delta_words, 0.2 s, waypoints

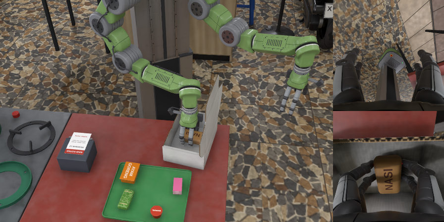R 51 1160 1104, 0 100 0, 32 0 95, 55, tips 18 -36 147, 18 34 147, -18 35 147, -18 -36 147. L 475 1034 1167, 0 100 -1, -58 0 -81, 126, tips 18 74 147, 18 -74 147, -18 -74 147, -18 74 147. Base. Camera 1179, -3 68 74, 100 4 0

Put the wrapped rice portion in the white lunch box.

R up 11 open 3t500498500i500502500m500502500r500498500 L right 0 tipaway 0 B500500500
